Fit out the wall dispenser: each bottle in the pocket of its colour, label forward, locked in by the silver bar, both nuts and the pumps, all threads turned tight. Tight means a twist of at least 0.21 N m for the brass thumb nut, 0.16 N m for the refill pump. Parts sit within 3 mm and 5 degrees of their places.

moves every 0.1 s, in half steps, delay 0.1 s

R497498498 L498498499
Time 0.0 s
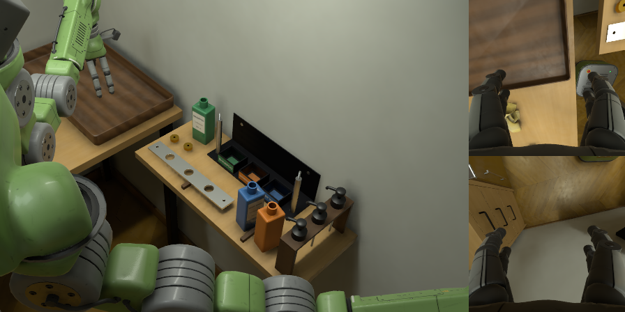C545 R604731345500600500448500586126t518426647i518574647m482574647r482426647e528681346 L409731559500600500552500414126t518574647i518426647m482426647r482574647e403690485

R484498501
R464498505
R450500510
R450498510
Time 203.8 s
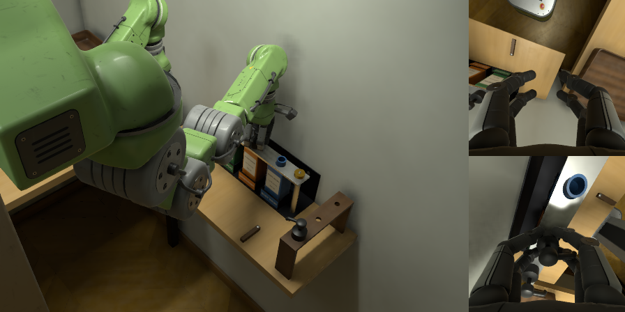C545 R528733498500600500464500407009t519490646i518514646m482515646r482487646e497664427 L458715519500600500412500548035t519526646i518475647m482475647r482525646e417681459

R500496497502504499500i500470483r500532481
R500496497502514499500t498519489
R499496496500532500500
R499496496500552500500
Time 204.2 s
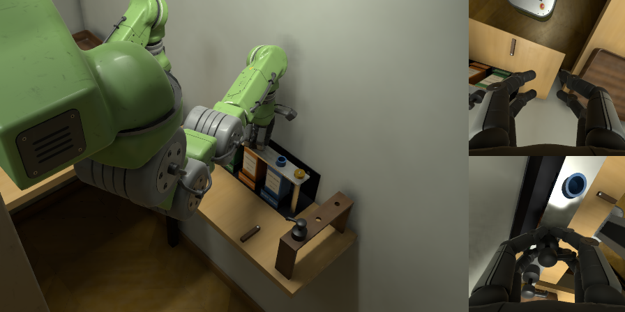C545 R528733498500600500460500409002t520495644i518513645m482515646r482487646e497664427 L458715519500600500412500548035t519526646i518475647m482475647r482525646e417681459

R499496498499578498500
R499496498499600498500
R499496498500610500500
R499496498502614499500
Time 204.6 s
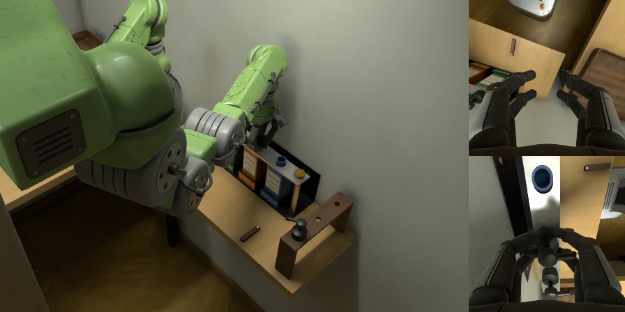C545 R528733498500600500418500443002t520495644i518513645m482515646r482487646e497666427 L458715519500600500412500548035t519526646i518475647m482475647r482525646e417681459

R499496498500614500500
R499496498500614500500
R499496498499614498500
R500496500499612498500
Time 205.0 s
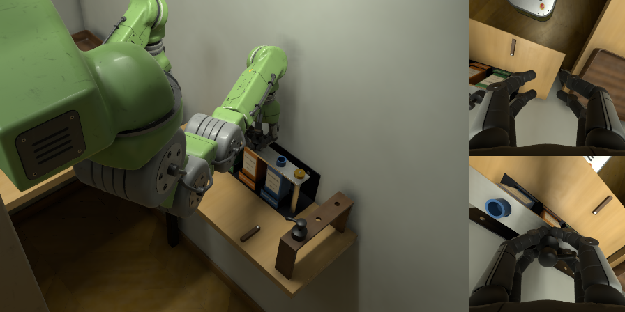C545 R528733498500600500403499524002t521495644i518513645m482515646r482487646e497669427 L458715519500600500412500548035t519526646i518475647m482475647r482525646e418681459

R500496500500612500500
R502496499500614500500
R502496499500614500500
R502496499500614500500
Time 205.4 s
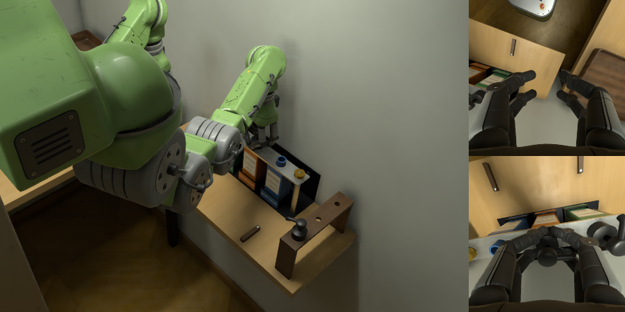C545 R527733498500600500453500588002t521495644i518513645m482514646r482487646e497670427 L458715519500600500412500548035t519526646i518475647m482475647r482525646e418681459

R502496499500614500500
R502496499500606500500
R500496497501566502500
R500496497503524500500
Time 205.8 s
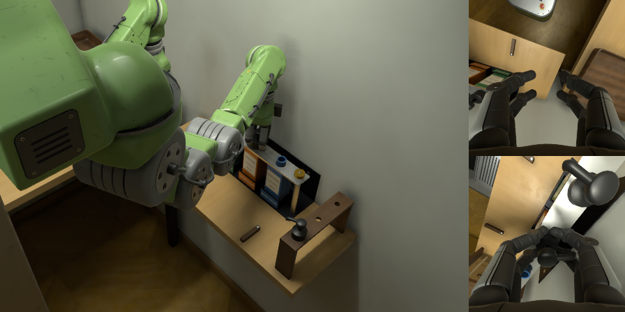C545 R527733498500600499532501595002t521495644i518513645m482514646r482487646e497671427 L458715519500600500412500548035t519526646i518475647m482475647r482525646e417681459

hold
R500496497500500500500
hold
hold
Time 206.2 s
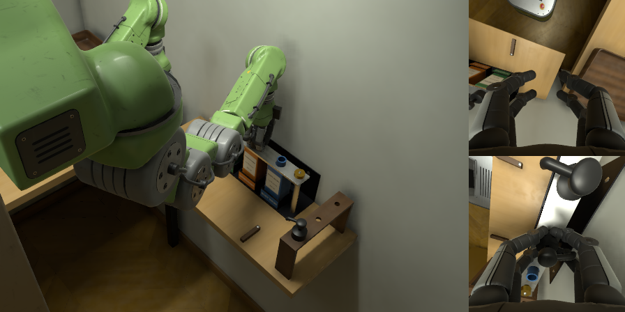C545 R527733498500600500542500591002t521495644i518513645m482514646r482487646e497672427 L458715519500600500412500548035t519526646i518475647m482475647r482525646e417681459

Ri500471484m500468482r500532482
Rt498508494i500481490m500478489r500522489
Rt499489501i500501499m500499498r500500498
Rt499476503i500516502m500515501r500484501
R502496496t499475502i500520502m500518501r500482501
Rt498477502i500520502m500518502r500482501
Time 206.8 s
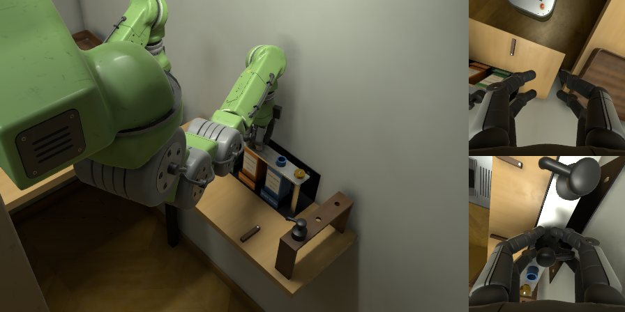C545 R528733498500600500542500591013t520486645i518515645m482516645r482483646e497672427 L458715519500600500412500548035t519526646i518475647m482475647r482525646e418681459

Rt498491500i500509500m500508500r500491500
Rt499500500i500502500m500502500r500498500
hold
R500492500500492500500
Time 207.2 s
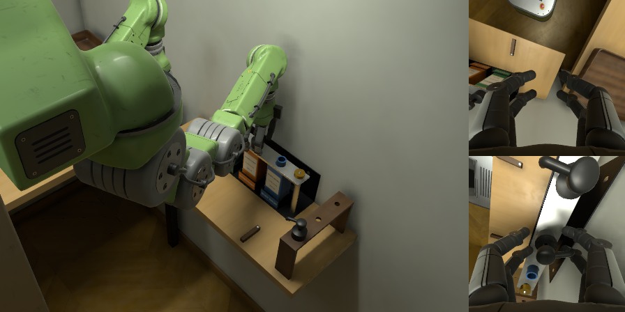C545 R528733498500600500542500591050t518466647i518532646m482532647r482467647e497672427 L458715519500600500412500548035t519526646i518475647m482475647r482525646e417681459

R501488504500478500500r500501500
R501490502500442500500
R500494497500406500500
R500496497500388500500
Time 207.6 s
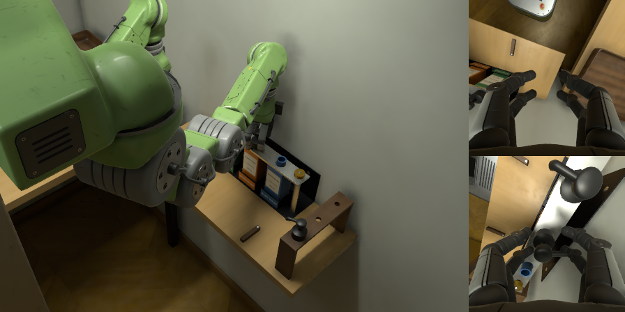C545 R528732499500600500522500598047t518469647i518531647m482531647r482469647e498670428 L458715519500600500412500548035t519526646i518475647m482475647r482525646e418681459

R500498497500386500500
R499498496500386500500e501484502
R499500496500384500500
R500498497500384500500
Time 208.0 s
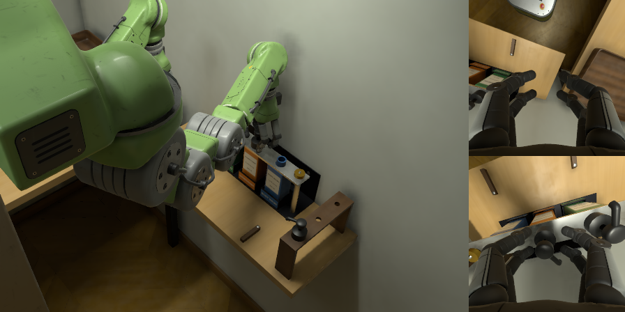C545 R528731499500600500442500582047t518469647i518531647m482531647r482469647e497668428 L458715519500600500412500548035t519526646i518475647m482475647r482525646e417681459

R499498496500386500500
R500496497500386500500
R500498497500386500500
R499498498500386500500
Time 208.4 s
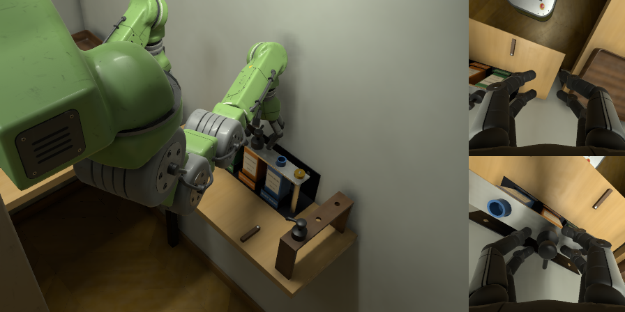C545 R528731499500600500401500510047t518469647i518531647m482531647r482469647e497666428 L458715519500600500412500548035t519526646i518475647m482475647r482525646e417681459

R499500496500384500500
R499498496500384500500e503478503
R499498496500392500500
R498502494500424500500
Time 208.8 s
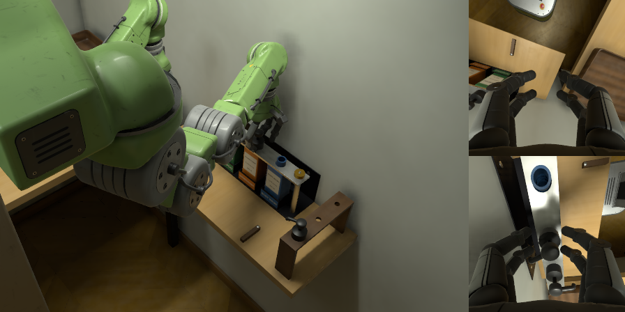C545 R528732499500600500427500431047t518469647i518531647m482531647r482469647e498663428 L458715519500600500412500548035t519526646i518475647m482475647r482525646e417681459

R496506490500462500500
R498504491500486500500
hold
hold
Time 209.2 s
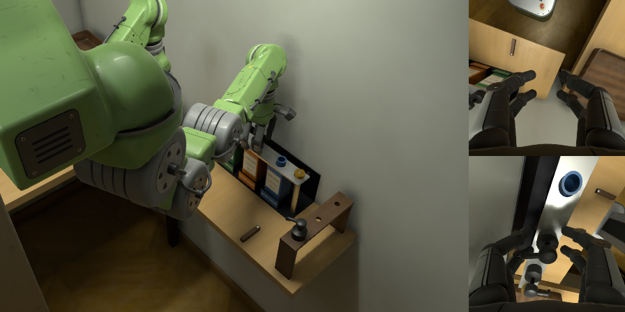C545 R528733498500600500457500410047t518469647i518531647m482531647r482469647e497663427 L458715519500600500412500548035t519526646i518475647m482475647r482525646e417681459

Rt500503500i500497500m500497500r500503500
Rt500505500i500495500m500495500r500505500
Rt500505500i500495500m500495500r500505500
Rt500505500i500495500m500495500r500505500
Rt500505500i500495500m500495500r500505500
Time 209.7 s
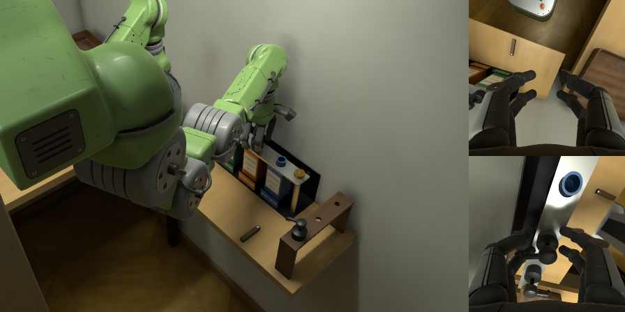C545 R528733498500600500457500410039t518473647i518527647m482527647r482472647e497663427 L458715519500600500412500548035t519526646i518475647m482475647r482525646e418681459

Rt500505500i500495500m500495500r500505500
Rt500505500i500495500m500495500r500505500
Rt500505500i500495500m500495500r500505500
Rt500505500i500495500m500495500r500505500
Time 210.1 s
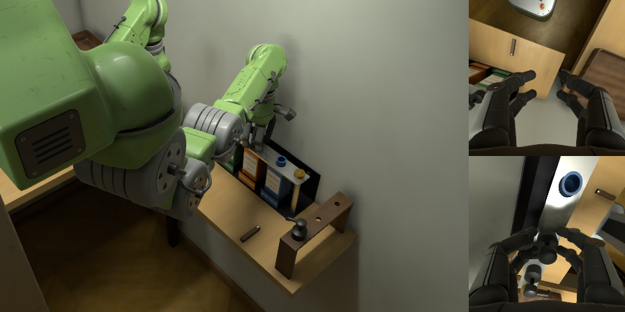C545 R528733498500600500457500410027t518479647i518522647m482522647r482478647e497663427 L458715519500600500412500548035t519526646i518475647m482475647r482525646e417681459

Rt500505500i500495500m500495500r500505500
Rt500505500i500495500m500495500r500505500
Rt500505500i500495500m500495500r500505500
Rt500500499i500498500m500500499r500505500
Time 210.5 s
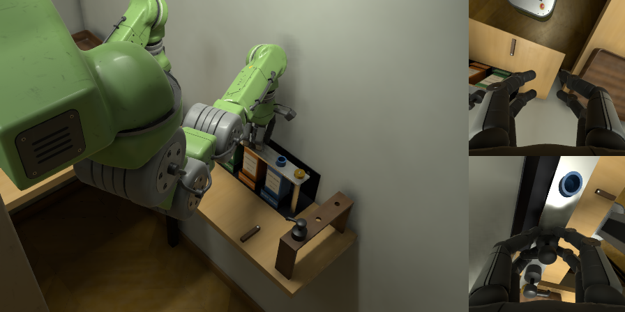C545 R528733498500600500457500410017t518484647i518517647m482517647r482483647e497663427 L458715519500600500412500548035t519526646i518475647m482475647r482525646e417681459

Rt500505498i500494498m500494498r500506498
Rt500514493i500480491m500480491r500519491
Rt500522489i500469483m500469484r500529484
Rt500517492i500475488m500475488r500523488
